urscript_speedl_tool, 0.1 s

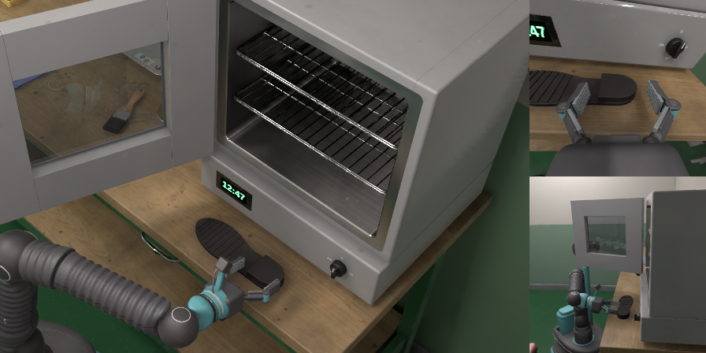R 71 1343 1005, 68 18 72, 74 -14 -66, 90. Camera 2202, 4 72 69, 100 -6 0

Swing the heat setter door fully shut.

speedl(in_tool([0.011, -0.066, -0.086, 0.21, 0.31, 0.21]), a=5)
rq_move(17)
